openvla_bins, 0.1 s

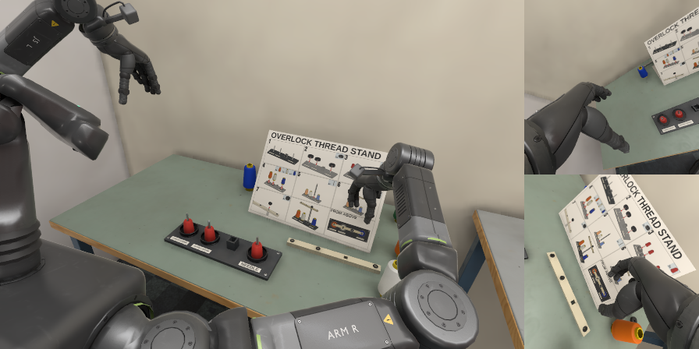R 267 98 756, -2 88 47, -16 -47 87, 59, tips 15 10 125, 23 84 126, 6 84 126, -10 41 66, -22 39 60. L -298 -197 685, -2 88 47, -32 44 -84, 96, tips 15 12 123, 21 -106 124, 4 -106 125, -13 -107 122, -28 -104 102. Base. Camera 1333, 1 -88 -47

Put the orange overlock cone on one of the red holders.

146 128 126 128 140 134 158 128 128 128 128 128 128 128 128 128 128 128 128 128 128 128 128 128 128 128 128 128 255 128 128 128 128 128 128 128 128 128 128 128 128 128 128 128 128 128 128
